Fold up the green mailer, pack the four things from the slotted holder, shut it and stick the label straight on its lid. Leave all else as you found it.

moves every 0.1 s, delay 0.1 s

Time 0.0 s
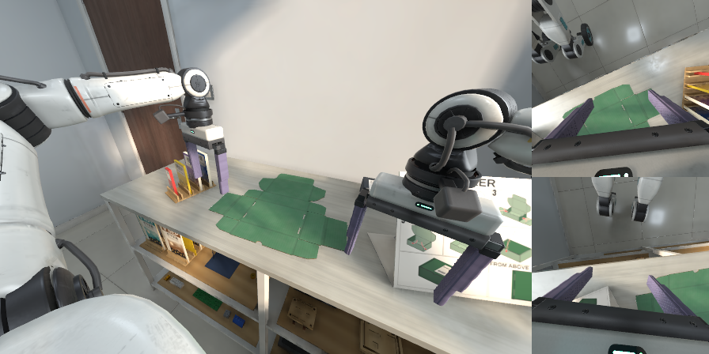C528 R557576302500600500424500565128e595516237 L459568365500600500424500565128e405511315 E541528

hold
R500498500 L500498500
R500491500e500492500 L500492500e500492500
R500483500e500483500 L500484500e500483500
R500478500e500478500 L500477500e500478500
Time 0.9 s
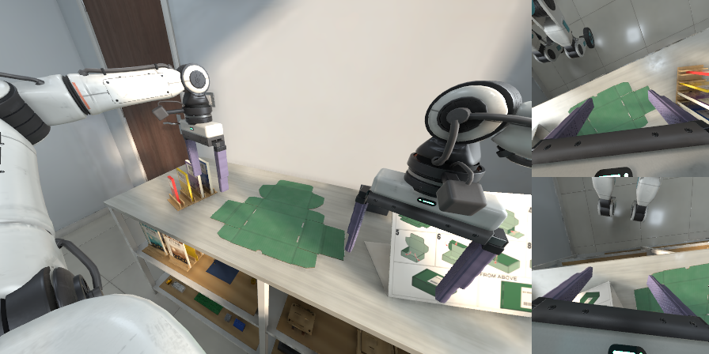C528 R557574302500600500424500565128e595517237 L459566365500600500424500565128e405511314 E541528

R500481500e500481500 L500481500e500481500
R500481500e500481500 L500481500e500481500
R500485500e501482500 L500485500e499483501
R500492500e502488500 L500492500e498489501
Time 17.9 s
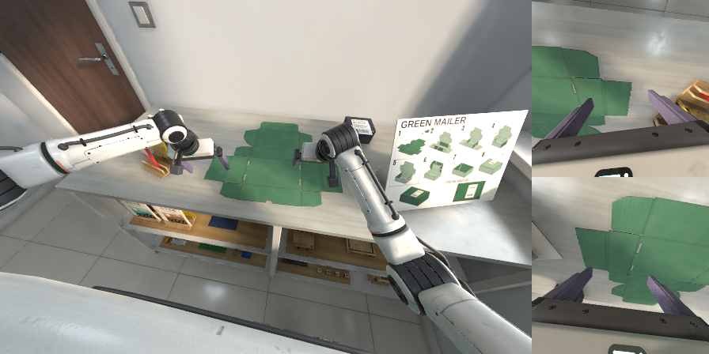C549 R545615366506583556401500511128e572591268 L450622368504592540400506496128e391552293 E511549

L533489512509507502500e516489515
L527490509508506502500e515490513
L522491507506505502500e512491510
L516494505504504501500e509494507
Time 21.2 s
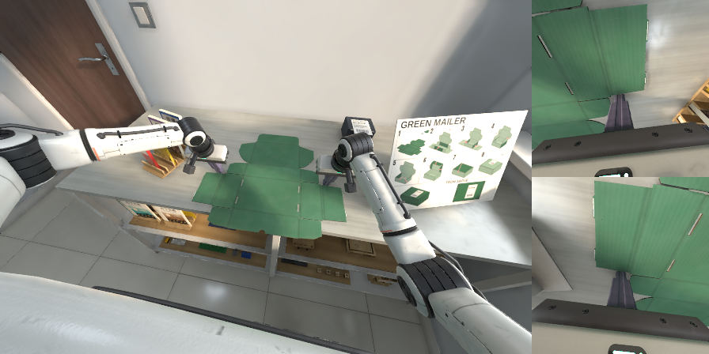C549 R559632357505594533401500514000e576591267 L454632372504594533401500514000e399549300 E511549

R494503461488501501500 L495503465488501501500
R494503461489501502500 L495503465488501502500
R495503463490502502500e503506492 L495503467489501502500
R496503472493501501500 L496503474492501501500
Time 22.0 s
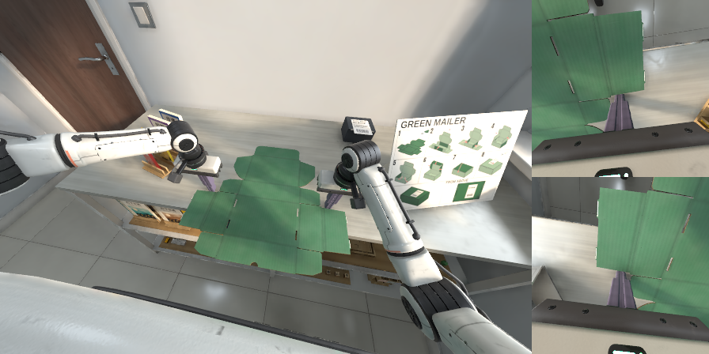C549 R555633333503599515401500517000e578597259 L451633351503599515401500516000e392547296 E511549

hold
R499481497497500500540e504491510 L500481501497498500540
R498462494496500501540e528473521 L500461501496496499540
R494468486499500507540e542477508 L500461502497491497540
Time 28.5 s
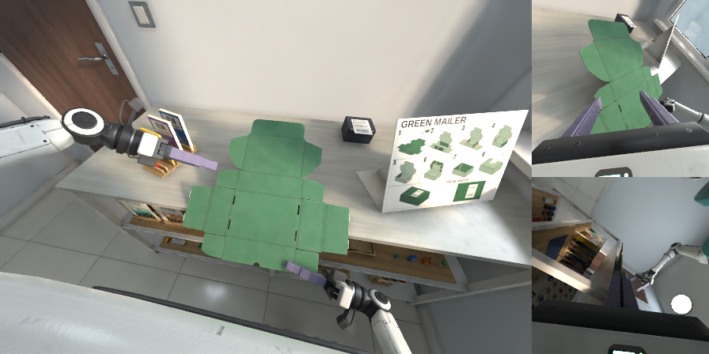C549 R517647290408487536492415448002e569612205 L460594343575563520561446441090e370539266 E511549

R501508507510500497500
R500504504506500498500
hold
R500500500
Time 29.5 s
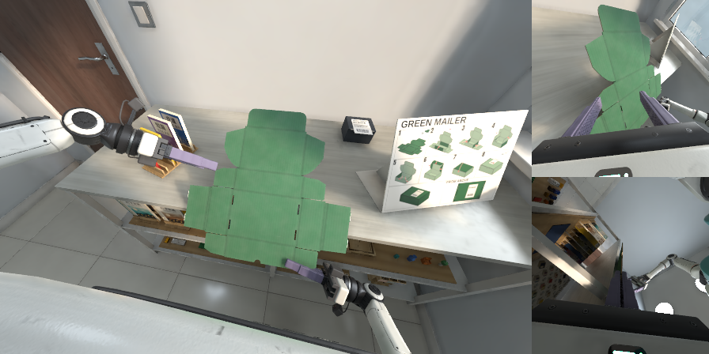C549 R518651293407485533489425434002e569612214 L460594343575563520561446441090e370539266 E511549

L503518514500503497500
L504517513500503496500
L508513508499505494500
L512509503498507492500
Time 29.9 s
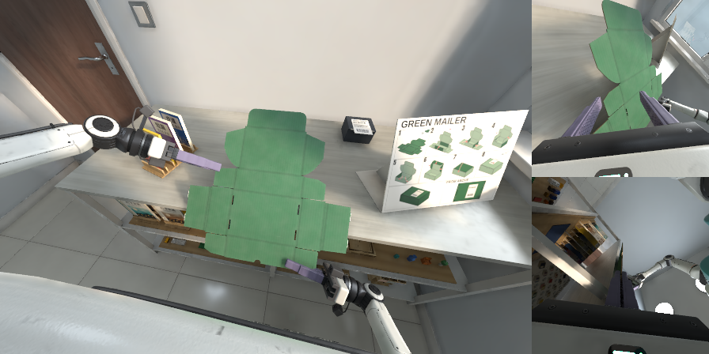C549 R518651293407485533489425435002e569612214 L461601348579559517555443439090e373543273 E511549

L514507501498508490500
L514506500499509490500
L515507499499509490500
L514507500498509490500
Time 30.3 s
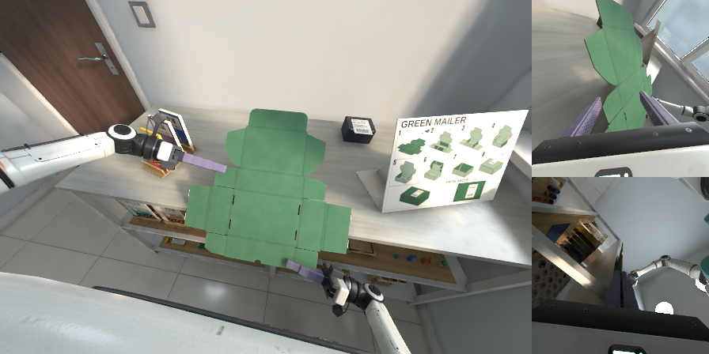C549 R518651293407484534489425435002e569612214 L467604349588547505538435435090e379550280 E511549

L514506498498510490500e522525516
L515504497498510489500e526528516
L516504496498510488500e530528516
L516504496498511488500e535526516
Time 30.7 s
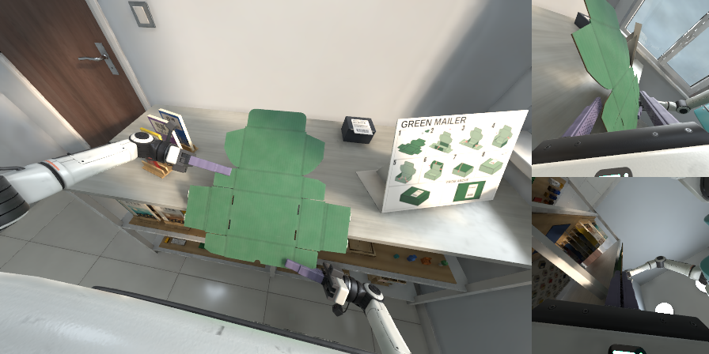C549 R518651293407485533489425435002e569612214 L473607348594532489516428432090e389561288 E511549

L516505495498511489500e540525517
L515504495498510489500e542521517
L509502497499506493500e528511511
L503500500
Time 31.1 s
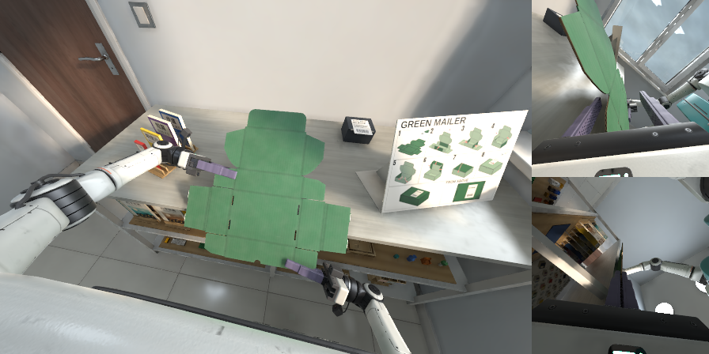C549 R518651293407485533489425435002e569612214 L480609346595513473492425434090e406572295 E511549

hold
hold
L500500500500500501460
L500500500500500500460
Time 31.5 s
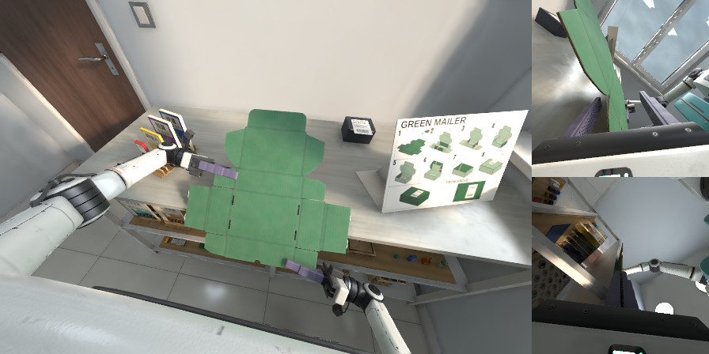C549 R518651293407485533489425435002e569612214 L481609346595512472489426434090e409573296 E511549

L500500500500500500460
L500500500500500500460
L500500500500500500460
L500500500500500500460
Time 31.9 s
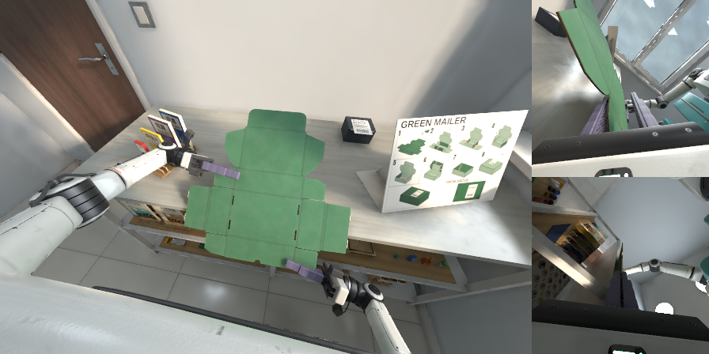C549 R518651293407485533489425435002e569612214 L481609346595512471489426434050e409573296 E511549

L500500500500500500460
L500500500500500500472
hold
hold
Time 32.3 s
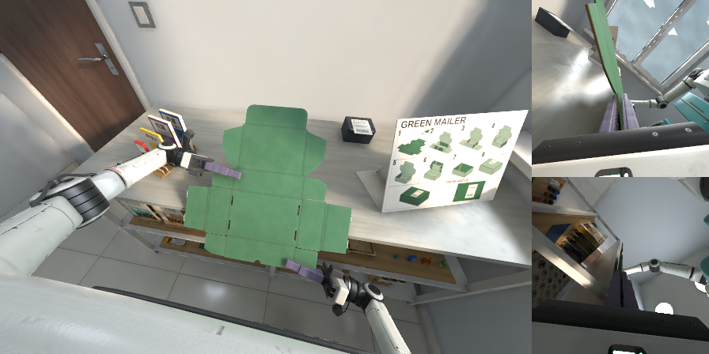C549 R518651293407484533489425434002e569612214 L481609346595512472489426434009e409573296 E511549

hold
hold
hold
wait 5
R500499500499501500500
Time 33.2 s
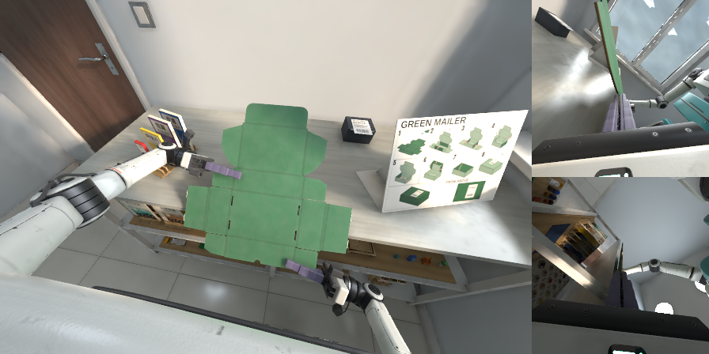C549 R518651293407484533489425434002e569612214 L481609346595512471489426434002e409573296 E511549

R499497499493500501500 L500501500502500500500
R498494497486500503500 L500501501504500500500
R498491495482500503500 L500502500505500500500e500504497
R499490495482500503500 L501502500505500499500e501506497
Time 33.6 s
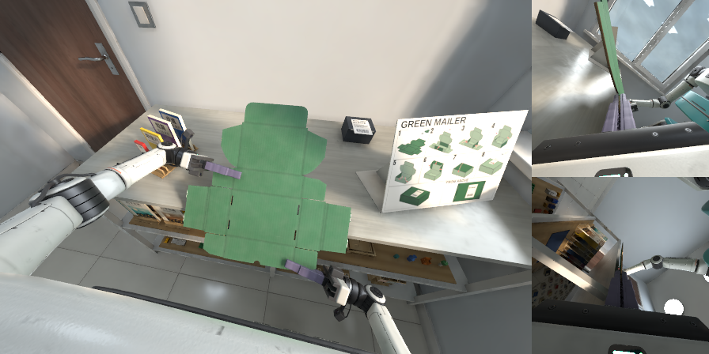C549 R517649291407487535491416446002e569612210 L481609347595512472489428431002e409573296 E511549

R499491496482500503500 L501502500505500499500
R498491497482500504500 L501502500505500499500
R498491497482500504500 L501502500506500499500e501504497
R499490498482501503500 L501502500506500499500
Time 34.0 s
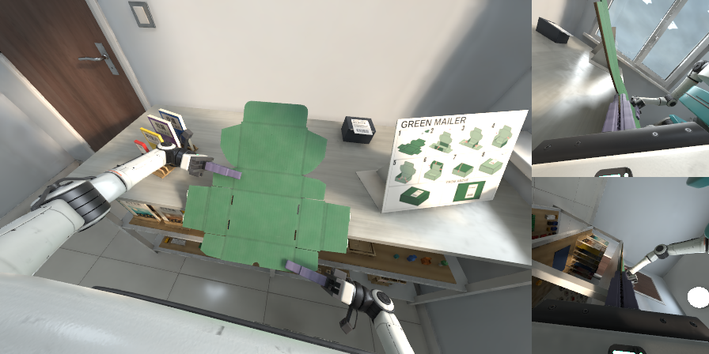C549 R517645289408493538495405470002e570611201 L481610347595513473489433426002e409574295 E511549

R499490498482501503500 L501502500506500499500
R499490499481500504500 L501503500505500499500
R499490499481500504500 L501503500506500500500
R499490500482500504500 L501503499506500499500
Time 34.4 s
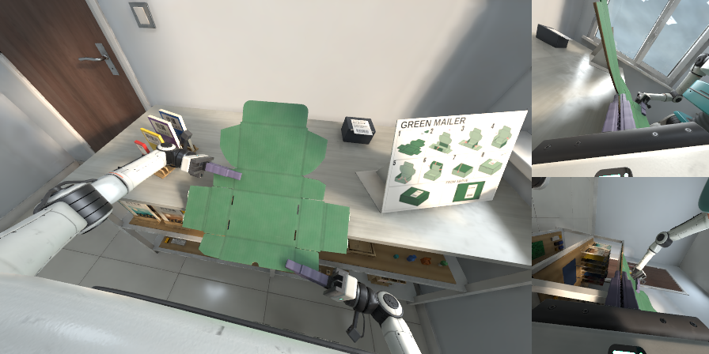C549 R517641288408500539499400498002e573609195 L481611347596514474488439422002e409575295 E511549

R499490500482500503500 L501503499506500499500
R500489501482500503500 L501502500506500499500
R500490502482500504500 L501502500506500500500
R500491503482500504500 L501502499506500500500
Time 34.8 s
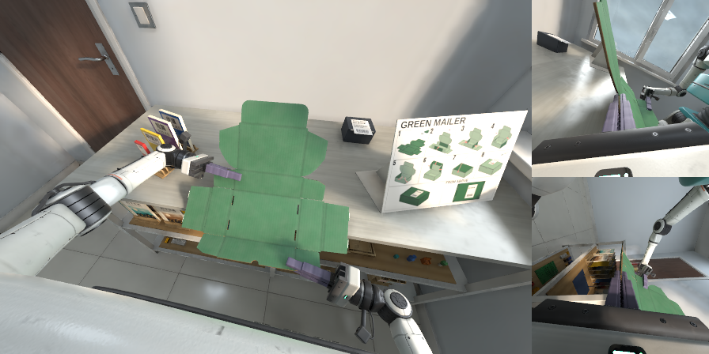C549 R517636288408507538503403525002e577607192 L481612347596514475487445417002e409576294 E511549

R500491503482501503500 L501503499506501499500
R500490503482501503500 L501503499506501499500
R500491504482500503500 L501503499505500500500
R500491505482500503500 L500503499505500500500
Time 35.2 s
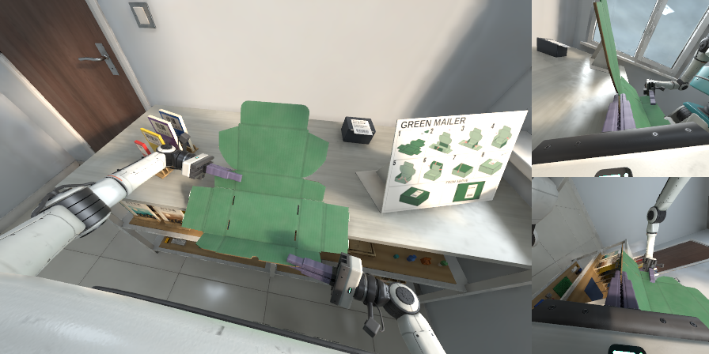C549 R517632289408513536508414551002e582606192 L481613347596515476486452413002e408577293 E511549

R500491505483500503500 L501503499506500499500
R501492506483500503500 L501503499506500500500
R500492507482500504500 L501503499506500500500
R500493507482500503500 L501503499506501499500
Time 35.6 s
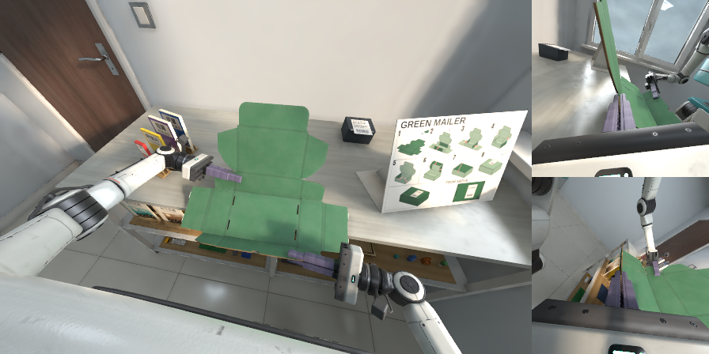C549 R517628291407518531511431572002e588605196 L481614347596516478486459410002e407577292 E511549

R501493507482501503500 L501503499505501499500
R501494507482500503500 L501503498505500500500
R501495507482500503500 L501503498506500500500
R500495507482501503500 L501503498506501499500
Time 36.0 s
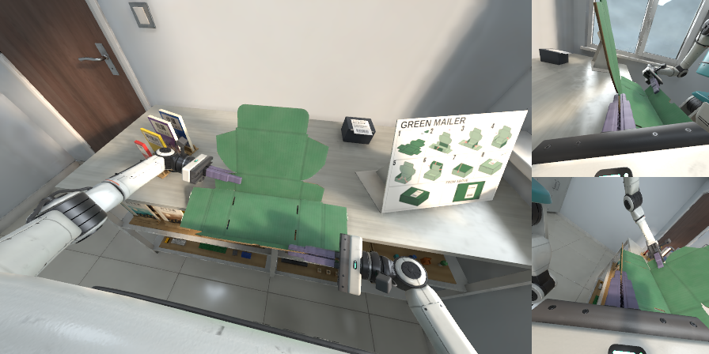C549 R518625294406521525513455588002e592605202 L481615347596516479486466407002e407578291 E511549

R501496508482501503500 L501503499505501499500
R501496509483500503500 L501503499505500499500
R501496508483500503500 L501503499506500499500
R501496508482500503500 L501502498506500499500
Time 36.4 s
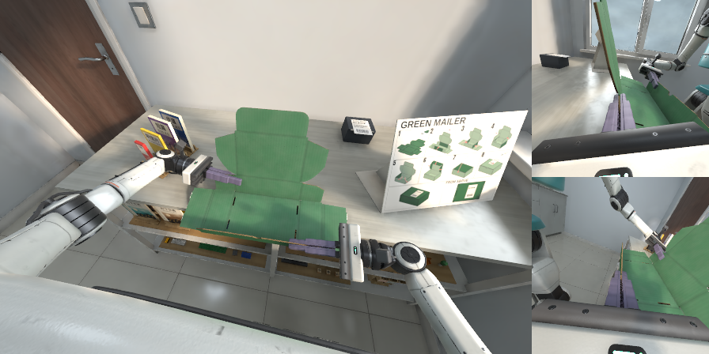C549 R518623297405524520515480597002e595604209 L481616347597517480485473405002e406579290 E511549

R501498508482500503500 L501502498505500500500
R500498508482500503500 L501503499505500500500
R500499508482501503500 L501504498506501499500
R501499508482501503500 L501503498506500499500
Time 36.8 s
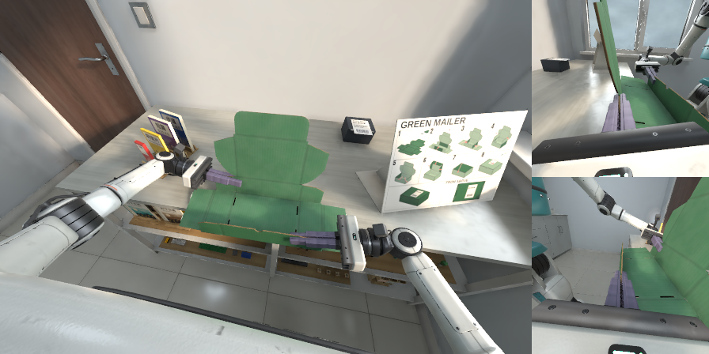C549 R519622300404524513515508598002e597604217 L481618346597517481485481403002e405580289 E511549

R501499509482500503500 L500503498505500499500
R500500509482500503500 L500503499505500499500
R500501508482501503500 L501503499505500499500
R501502507482501503500 L501503498506500499500
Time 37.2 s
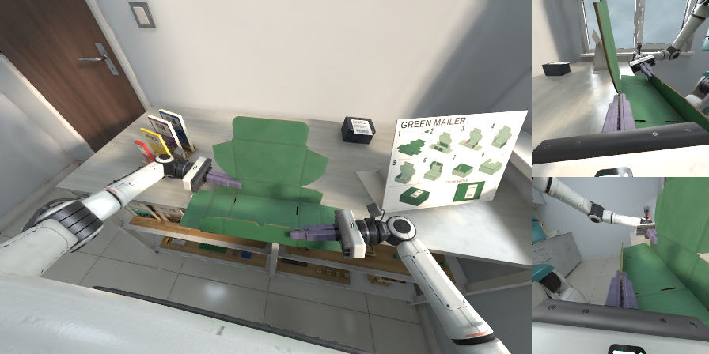C549 R519622304403523506514536592002e597603225 L481619345597517483485488402002e405581288 E511549

R501502507482500503500 L501503498506500499500
R500502507482500503500 L500504498505500499500
R500503507482501503500 L500503498505500499500
R500504506484501503500 L500503498505500499500
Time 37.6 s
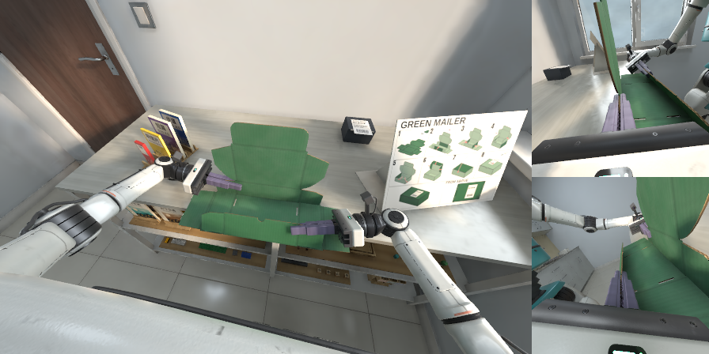C549 R520623307402519501512560579002e596602232 L481621345597517484484496401002e404582286 E511549

R500502504490500502500
hold
hold
hold
R499500497507500500519
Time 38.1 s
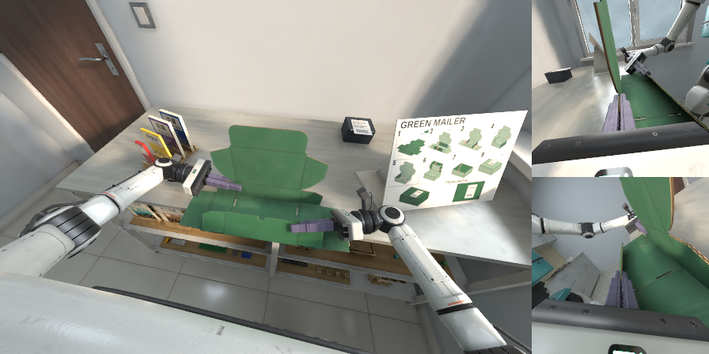C549 R520623308402518499512569571002e595601236 L480621344597517485484499401002e404582286 E511549

R498498494514500499500
R498497493517500498500
R498497493517500497500
R499496493517500497500
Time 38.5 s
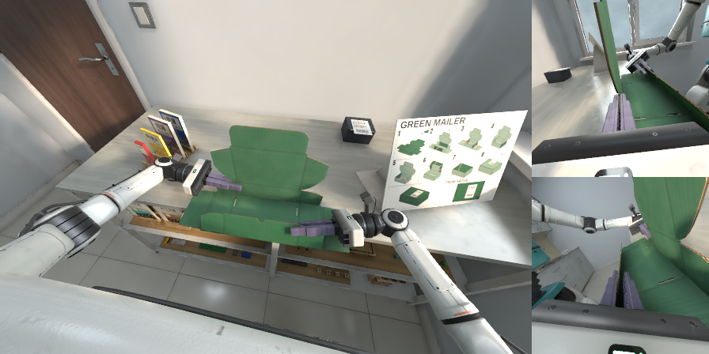C549 R519622306402520502513555582022e596602231 L481621344597517484484499401002e404582286 E511549

R500496494517500498500
R501496494517500498500
R502496493517500497500
R503497492517500497500
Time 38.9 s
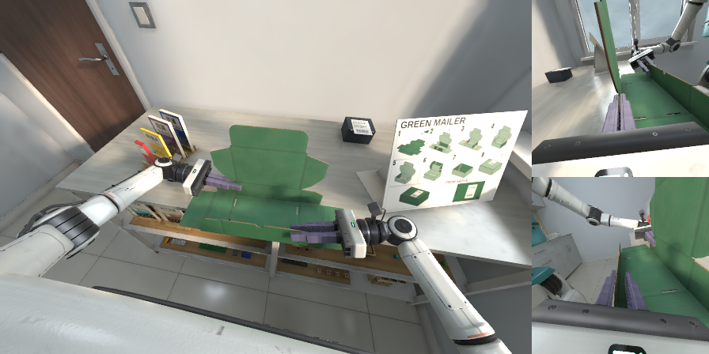C549 R519621303403523508515531594022e598603224 L481621344597517485485499401002e403582285 E511549

R506497491517500497500
R510496490517500497500
R517495489516499496500
R530494486512499494500
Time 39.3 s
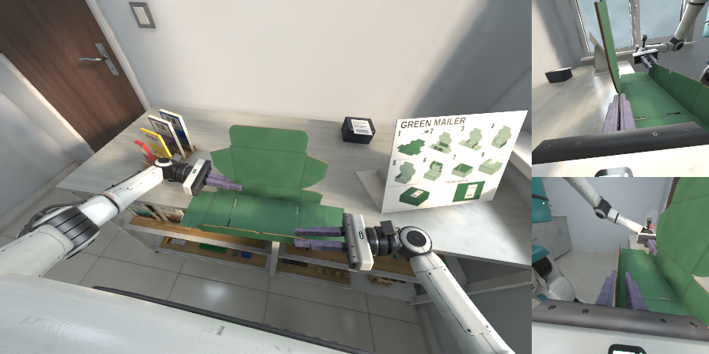C549 R522619299404525515516504599021e600602215 L481621344597517485485499401002e403582285 E511549

R541493484508500492500
R543492484507500492500
R539492486506499493500
R525495491503499495500
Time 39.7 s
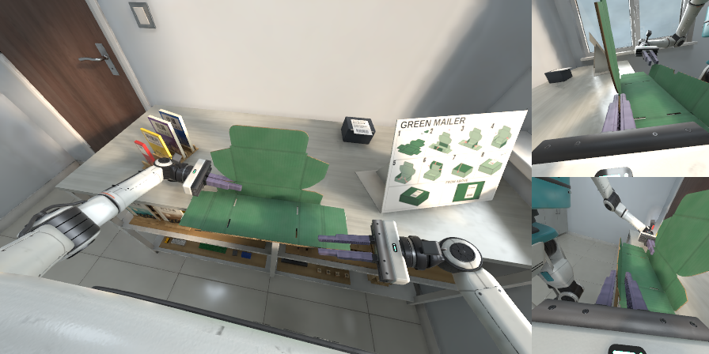C549 R538616293408533519516486598021e609595205 L481621344597517485485499401002e403582286 E511549

R511498496501500498500
R504500499
hold
hold
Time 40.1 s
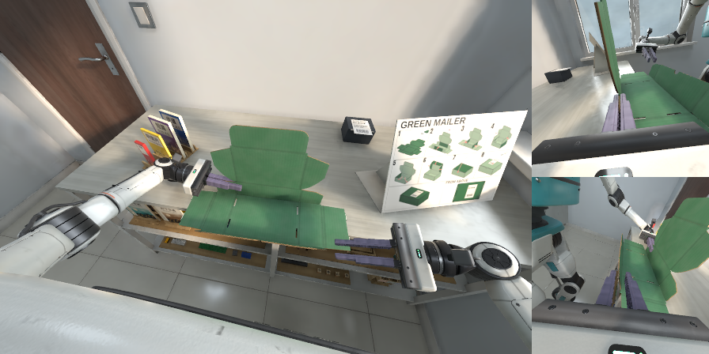C549 R546614290409536520515482597021e612591201 L481621344597517485485499401002e404582286 E511549

hold
R500506498496500493478
R502512496492501487500
R503514495490501485500
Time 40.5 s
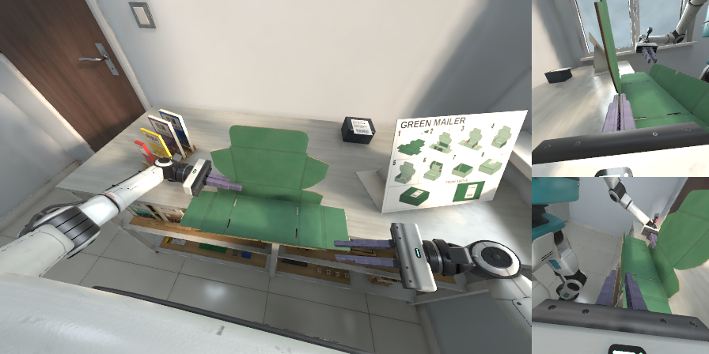C549 R546616289412544519513485598021e614590202 L481621344597517485485499401002e404582286 E511549

R503514495490501484500
R503514495491502484500
R500513496491502486500
R484512501494501491500
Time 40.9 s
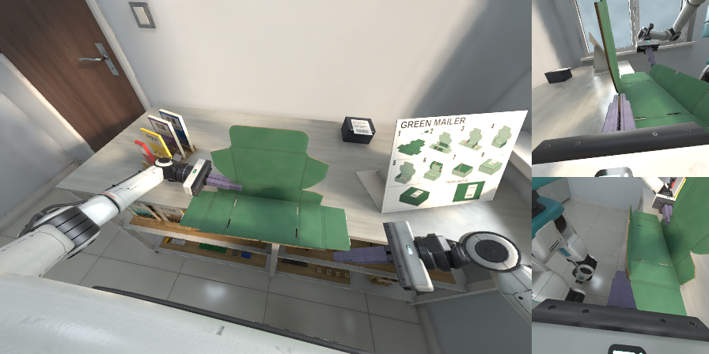C549 R547623287425565513514497599000e620585206 L481621344597517485485499401002e404582286 E511549

R469511507497500495500
R471508508
R483503508
R496494520
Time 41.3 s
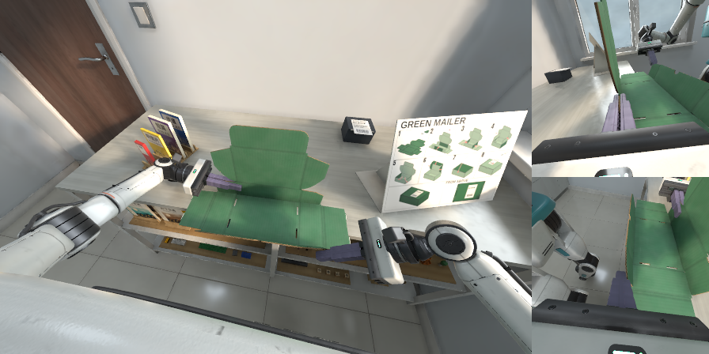C549 R537627289430571510514500599000e616590215 L481621344597517485485499401002e404582286 E511549

R501486534502500500500
R496485535504500499500
R488487528506500498500 L500503499
R480489521506501495500
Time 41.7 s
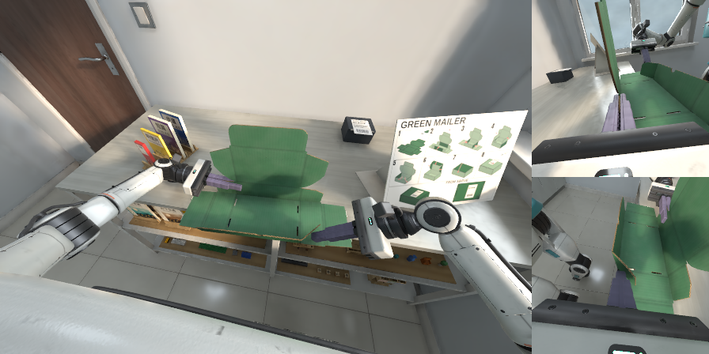C549 R535622302431571512514496599000e612592226 L481621345598516486486499401003e403582285 E511549

R472491515504501492500
R467493507500501491500
R467497500496501492500
R478499497496501495500
